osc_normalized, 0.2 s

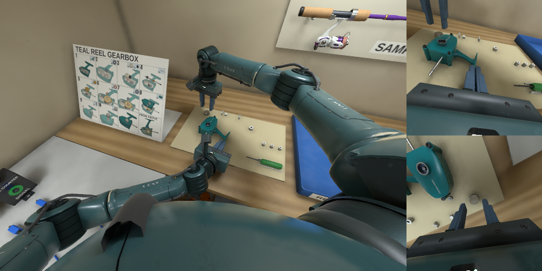R 614 -234 53, 1 0 -100, 82 57 0, 37. L 412 -215 29, 64 -69 -34, -74 -68 0, 2. Base. Head -20 49. Camera 103 -27 479, 62 -23 -75, -35 -94 0

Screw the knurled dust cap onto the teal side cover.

[-0.001, 0.003, -0.075, 0.000, 0.000, 0.000, 0.40, 0.000, 0.000, 0.000, 0.000, 0.000, 0.000, 0.95, 0.000, 0.000, 0.000, 0.000, 0.000]
